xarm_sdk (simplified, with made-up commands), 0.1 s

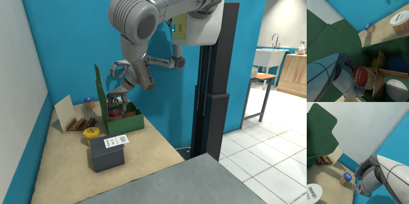R 483 -249 198, 45 12 -88, 85 23 47, 22, tips 15 31 134, 25 70 135, 7 70 135, -11 70 131. L 489 141 106, 12 19 -97, -88 47 -1, 37, tips 14 -22 133, 17 -101 136, 7 -48 68, -11 -46 60. Base. Camera 454 915 467, -18 -91 -38, -98 21 -2
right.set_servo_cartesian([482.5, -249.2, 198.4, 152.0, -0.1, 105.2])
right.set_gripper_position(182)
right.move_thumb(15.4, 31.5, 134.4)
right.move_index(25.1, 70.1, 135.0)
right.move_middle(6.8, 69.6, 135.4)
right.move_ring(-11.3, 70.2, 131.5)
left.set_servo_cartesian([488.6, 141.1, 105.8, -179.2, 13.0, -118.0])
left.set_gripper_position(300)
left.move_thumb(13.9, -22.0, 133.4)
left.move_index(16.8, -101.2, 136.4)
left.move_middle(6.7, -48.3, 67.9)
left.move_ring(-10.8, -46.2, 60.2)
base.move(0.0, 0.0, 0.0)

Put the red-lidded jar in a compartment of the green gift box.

right.set_servo_cartesian([482.0, -248.9, 198.4, 152.0, 0.0, 105.2])
right.set_gripper_position(184)
right.move_thumb(15.6, 30.7, 134.5)
right.move_index(25.1, 71.0, 134.8)
right.move_middle(6.8, 69.7, 135.5)
right.move_ring(-11.2, 69.6, 131.5)
left.set_servo_cartesian([488.1, 141.6, 87.9, -179.0, 13.0, -118.0])
left.set_gripper_position(179)
left.move_thumb(14.9, -36.0, 131.4)
left.move_index(16.7, -87.1, 137.8)
left.move_middle(6.8, -48.1, 68.2)
left.move_ring(-10.8, -45.4, 60.8)
